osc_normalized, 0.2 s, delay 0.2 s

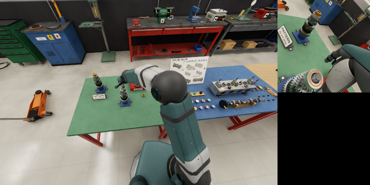R 473 491 241, 0 0 -100, 66 75 0, 68, tips 15 -9 124, 16 103 125, 6 44 75. Base. Camera 12 196 841, 59 19 -79, 30 -95 0

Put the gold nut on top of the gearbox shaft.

[0.111, -0.163, -0.150, 0.019, 0.017, -0.118, 0.18, 0.001, 0.043, 0.003, 0.000, -0.056, 0.002, 0.000, 0.000, 0.000, 0.000, 0.000, 0.000]
